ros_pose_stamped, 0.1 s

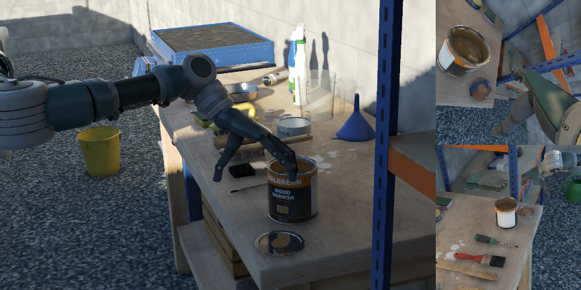R 551 -471 149, -9 -26 -96, 93 -38 2, 96, tips 15 -23 117, 21 117 117, 4 118 119, -12 118 115, -28 115 95. Camera 253 -1431 597, 22 91 -35, 96 -26 -7
pose: {position: {x: 0.5506, y: -0.4710, z: 0.1487}, orientation: {x: 0.822, y: 0.552, z: -0.112, w: 0.085}}
gripper: {position: 0.0960}
thumb: {thumb_x: 0.0147, thumb_y: -0.0229, thumb_z: 0.1171}
index: {index_x: 0.0209, index_y: 0.1171, index_z: 0.1172}
middle: {middle_x: 0.0040, middle_y: 0.1176, middle_z: 0.1189}
ring: {ring_x: -0.0124, ring_y: 0.1178, ring_z: 0.1148}
little: {little_x: -0.0285, little_y: 0.1148, little_z: 0.0945}

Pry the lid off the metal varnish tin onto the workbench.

finished: true
